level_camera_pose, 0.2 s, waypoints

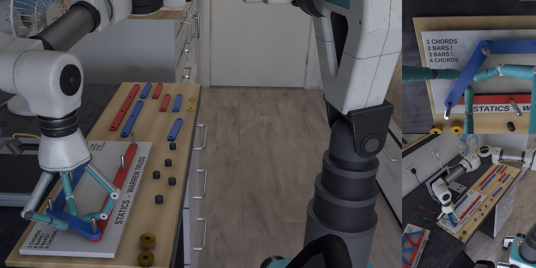R -224 501 623, 0 100 1, 56 -1 83, 23, tips 0 -23 167, 11 8 167, -15 9 167. Base. Camera 513, 0 44 90, 100 0 0
R444625406500600501556499583023t500500500i500500500m500500500 B500500500

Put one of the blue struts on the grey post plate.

R444625406499600500556500583027t500498500i502501500m499501500
